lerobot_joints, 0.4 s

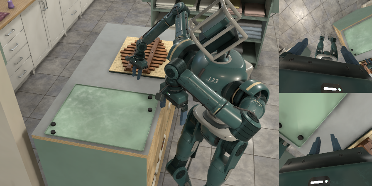R joints 60 135 -104 118 103 -38 -36, 119 -557 99, 21 2 -98, 15 -99 1, 34. L joints 116 31 -75 94 -64 114 -108, 399 124 446, 0 0 -100, 0 -100 0, 110. Torso joints 484. Base. Camera 1014 823 1297, -43 -65 -63, -83 56 -1
{"right_j1.pos": 59.6, "right_j2.pos": 134.8, "right_j3.pos": -104.0, "right_j4.pos": 118.1, "right_j5.pos": 103.1, "right_j6.pos": -38.3, "right_j7.pos": -36.3, "right_grip.pos": 31, "left_j1.pos": 115.6, "left_j2.pos": 31.2, "left_j3.pos": -75.5, "left_j4.pos": 94.1, "left_j5.pos": -63.9, "left_j6.pos": 114.5, "left_j7.pos": -108.4, "left_grip.pos": 100, "t1.pos": 483.5, "forward.pos": 0.0, "left.pos": 0.0, "turn_left.pos": 0.0}

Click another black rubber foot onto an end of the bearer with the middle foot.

{"right_j1.pos": 59.5, "right_j2.pos": 134.8, "right_j3.pos": -103.8, "right_j4.pos": 118.2, "right_j5.pos": 102.9, "right_j6.pos": -38.3, "right_j7.pos": -36.1, "right_grip.pos": 31, "left_j1.pos": 115.5, "left_j2.pos": 31.3, "left_j3.pos": -75.5, "left_j4.pos": 94.0, "left_j5.pos": -64.0, "left_j6.pos": 114.5, "left_j7.pos": -108.5, "left_grip.pos": 100, "t1.pos": 483.5, "forward.pos": 15.6, "left.pos": 16.3, "turn_left.pos": 0.8}
